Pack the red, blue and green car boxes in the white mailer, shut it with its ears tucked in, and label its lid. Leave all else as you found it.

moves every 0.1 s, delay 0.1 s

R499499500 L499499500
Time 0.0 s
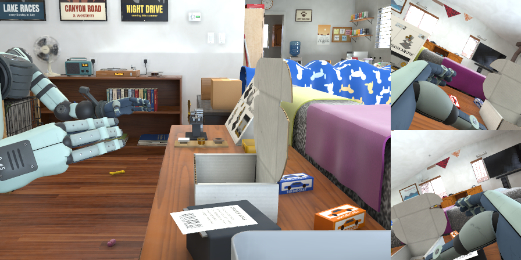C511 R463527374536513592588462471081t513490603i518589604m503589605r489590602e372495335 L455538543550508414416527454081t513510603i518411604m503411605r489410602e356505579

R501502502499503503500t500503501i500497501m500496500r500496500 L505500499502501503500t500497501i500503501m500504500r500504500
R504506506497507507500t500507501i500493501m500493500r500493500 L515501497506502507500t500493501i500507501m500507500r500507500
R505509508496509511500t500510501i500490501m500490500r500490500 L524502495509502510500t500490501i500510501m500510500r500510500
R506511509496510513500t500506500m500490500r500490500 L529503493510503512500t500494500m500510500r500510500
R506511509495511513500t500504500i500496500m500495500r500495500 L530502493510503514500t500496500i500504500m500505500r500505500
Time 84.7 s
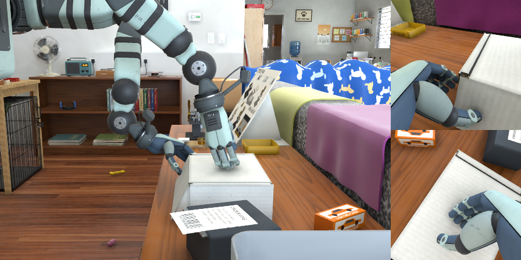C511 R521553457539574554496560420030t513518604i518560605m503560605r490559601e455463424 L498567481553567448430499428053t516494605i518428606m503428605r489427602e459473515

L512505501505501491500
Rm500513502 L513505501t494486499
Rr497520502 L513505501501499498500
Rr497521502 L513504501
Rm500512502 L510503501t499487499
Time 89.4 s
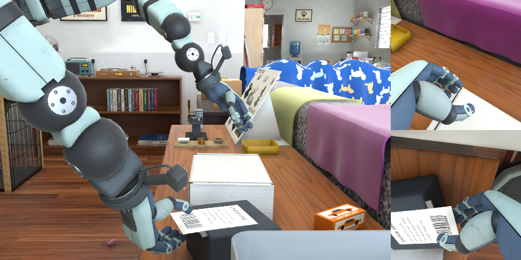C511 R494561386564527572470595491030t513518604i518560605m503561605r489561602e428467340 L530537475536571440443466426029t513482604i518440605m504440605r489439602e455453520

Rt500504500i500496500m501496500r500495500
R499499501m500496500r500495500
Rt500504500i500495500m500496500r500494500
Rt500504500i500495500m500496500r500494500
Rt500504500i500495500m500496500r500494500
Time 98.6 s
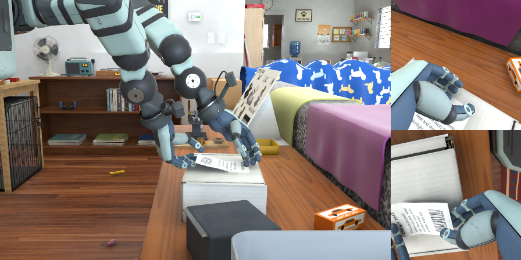C511 R501552454582534546461592502013t513527604i518553606m503552605r489552603e458462388 L530550448534571439440466427029t513482604i518440605m504440605r489442602e459467497

Rm500500501 Lr496475501
Rm500501501 Lr496474501
hold
Ri500498499 L498512500r496474501
L499514500r496473501
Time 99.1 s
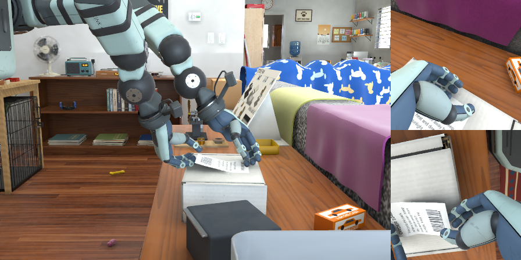C511 R500552455582534546460592502012t513527604i518552605m503552605r489552603e458462388 L530550448534571438440466427029t513482604i518440605m504440605r490441602e459467497

R497500501i499498499 L499514500
R496501500
R497501500i500501500 Lr495472501
R497501500i500501501
R496500501 Lr495471500
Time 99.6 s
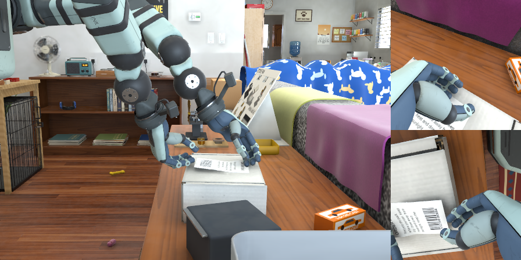C511 R498552455582535546460592502012t513527604i517551605m503552605r489552603e457462388 L530551448535571439440466427029t513482604i518440605m504440605r490441601e459468496

R496500501 Lr494471500
Lr494470500
R500501500
hold
hold
Lr493471501
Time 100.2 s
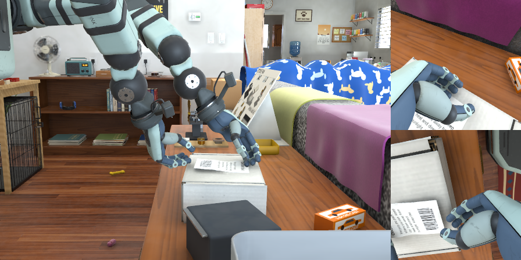C511 R496552455582535546460592502012t513527604i517551605m503552605r489552603e457462388 L530551448534571439440466427029t513482604i518440605m504440605r490441601e459468496

hold
R502501501
R503502501
hold
R501501501
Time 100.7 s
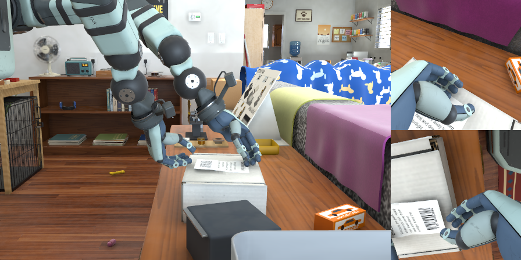C511 R497553455582535546460592502012t513527604i517551605m503552605r489552603e458462388 L530550448535571439440466427029t513482604i518440605m504440605r490441601e459468496

hold
Lr493471500
R498500500t500497500i500503500m500503500r500503500 L497511501
R490498499t500493500i500507500m500506500r500506500 L493501501
R482495495t500490500i500510500m500509500r500508500 L485495502
